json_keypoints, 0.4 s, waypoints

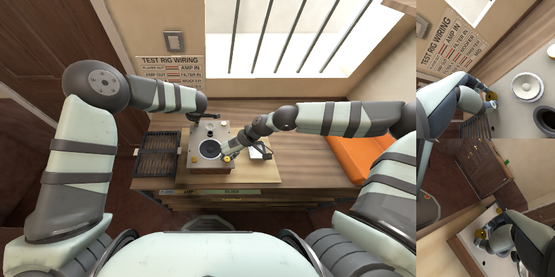R 382 -80 125, 1 1 -100, -18 98 1, 9, tips 14 25 104, 12 57 105, 6 38 53, -8 36 47. L 574 58 125, -1 1 -100, -97 -24 1, 10, tips 13 -23 104, 13 -54 106, 6 -37 53, -9 -36 47. Base. Head 0 55. Camera 127 -2 635, 57 0 -82, 0 -100 0
{"right": {"points": [380.5, -80.8, 244.8, 384.3, -94.2, 124.7, 379.0, -65.2, 124.9], "thumb": [13.8, 25.4, 103.8], "index": [12.5, 57.0, 105.1], "middle": [5.7, 38.0, 52.7], "ring": [-8.4, 36.0, 47.1]}, "left": {"points": [575.4, 56.8, 245.4, 559.6, 54.2, 125.5, 589.1, 61.5, 125.3], "thumb": [13.1, -23.0, 104.4], "index": [13.1, -54.5, 105.9], "middle": [5.7, -37.5, 53.2], "ring": [-8.6, -36.0, 46.8]}, "base": [0.0, 0.0, 0.000], "head": [0.002, 0.960]}

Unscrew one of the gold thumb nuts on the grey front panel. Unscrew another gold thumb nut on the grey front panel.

{"right": {"points": [379.8, -80.5, 244.9, 387.8, -86.1, 124.8, 373.2, -72.5, 124.9], "thumb": [13.0, 36.9, 101.0], "index": [14.7, 42.7, 101.1], "middle": [5.8, 38.0, 52.6], "ring": [-8.4, 36.6, 46.4]}, "left": {"points": [574.7, 55.0, 245.5, 567.5, 48.3, 125.5, 580.1, 63.9, 125.5], "thumb": [14.6, -35.9, 101.1], "index": [15.4, -37.8, 100.7], "ring": [-8.6, -35.8, 47.0]}, "base": [0.0, -0.1, 0.000]}
